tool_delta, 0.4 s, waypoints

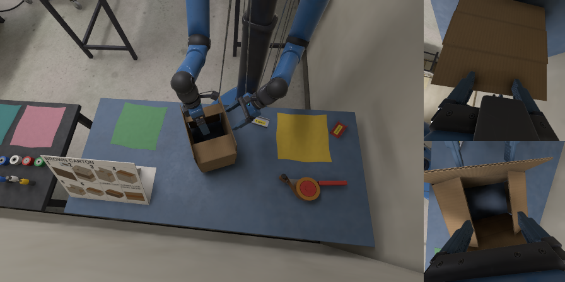R -85 781 370, 21 96 -20, 27 -26 -93, 94. L 37 801 394, -73 64 -21, 28 0 -96, 81. Base. Camera 1067, -6 94 34, 100 6 0

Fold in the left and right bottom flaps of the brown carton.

R503499508502499500500 L500500500 B500500500
